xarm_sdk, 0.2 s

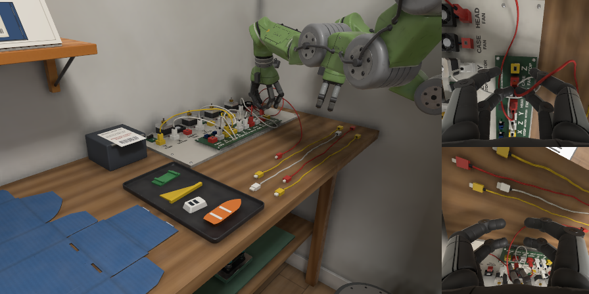R 403 -184 88, 12 12 -99, -34 94 7, 27, tips 18 -22 130, 18 21 131, -18 21 130, -18 -21 130. L 596 -128 74, 4 -22 -98, -100 -2 -4, 48, tips 18 31 147, 18 -33 147, -18 -9 143, -18 7 143. Base. Camera -28 831 416, 60 -69 -41, -75 -66 1
right.set_servo_cartesian([403.0, -184.0, 87.8, 175.8, 8.5, -160.8])
right.set_gripper_position(182)
right.move_thumb(18.0, -21.6, 130.3)
right.move_index(18.4, 21.4, 130.8)
right.move_middle(-18.4, 20.8, 130.4)
right.move_ring(-18.4, -20.9, 130.5)
left.set_servo_cartesian([596.2, -128.2, 73.8, -177.6, -12.6, -89.5])
left.set_gripper_position(325)
left.move_thumb(18.2, 31.4, 146.9)
left.move_index(18.4, -32.7, 146.9)
left.move_middle(-18.4, -9.2, 143.3)
left.move_ring(-18.4, 6.8, 142.9)
base.move(0.0, 0.0, 0.0)

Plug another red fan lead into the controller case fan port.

right.set_servo_cartesian([403.1, -184.0, 87.8, 175.8, 8.5, -160.8])
right.move_thumb(18.1, -21.8, 130.2)
right.move_index(18.4, 21.4, 130.7)
right.move_middle(-18.4, 20.6, 130.2)
right.move_ring(-18.4, -20.5, 130.4)
left.set_servo_cartesian([590.4, -123.1, 73.0, -177.7, -12.5, -89.5])
left.set_gripper_position(322)
left.move_thumb(18.1, 31.3, 146.9)
left.move_index(18.4, -32.4, 146.9)
left.move_middle(-18.4, 7.9, 134.6)
left.move_ring(-18.4, -11.0, 133.0)
base.move(0.0, -0.1, 0.0)
